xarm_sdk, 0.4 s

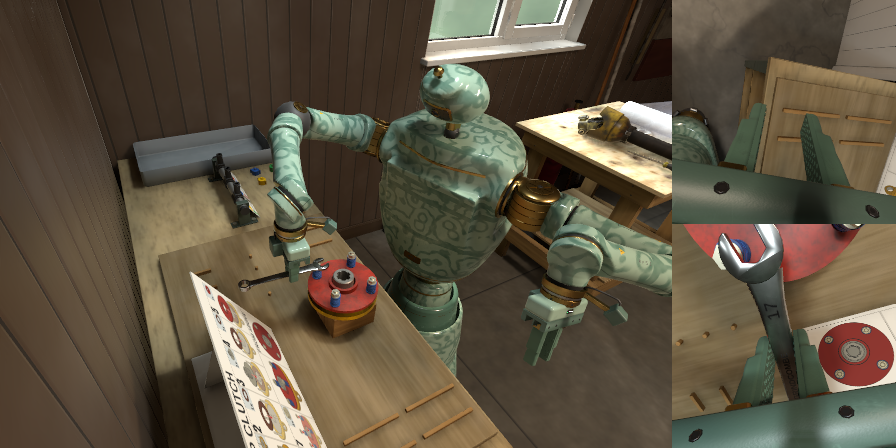R 565 -84 186, -2 -2 -100, 39 92 -3, 18. L 400 413 220, 31 15 -94, 91 -35 24, 32. Base. Camera 988 414 832, -60 -52 -61, -69 72 5
right.set_servo_cartesian([564.8, -83.9, 186.4, -178.4, -0.3, 157.1])
right.set_gripper_position(137)
left.set_servo_cartesian([400.0, 412.6, 220.2, 165.8, -14.1, 72.5])
left.set_gripper_position(246)
base.move(0.0, 0.0, 0.0)

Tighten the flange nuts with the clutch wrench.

right.set_servo_cartesian([577.6, -130.2, 165.1, -178.0, 0.1, 145.5])
right.set_gripper_position(54)
left.set_servo_cartesian([399.7, 412.8, 220.1, 165.8, -14.2, 72.5])
base.move(-0.1, 0.2, 0.0)
